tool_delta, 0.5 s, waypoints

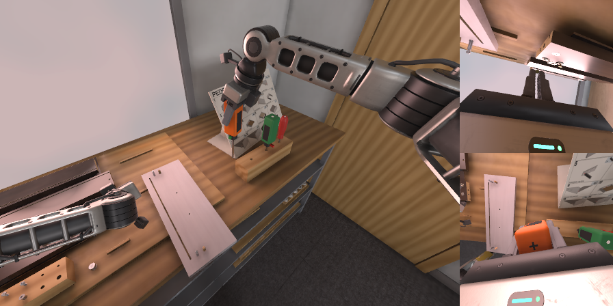R 4 266 462, -29 93 21, 57 0 82, 42. L -361 455 324, -61 54 58, -69 1 -72, 6. Base. Camera 540, 0 66 75, 100 0 0

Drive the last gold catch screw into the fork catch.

R500500499500500500490 L472496482528494497494 B500500500
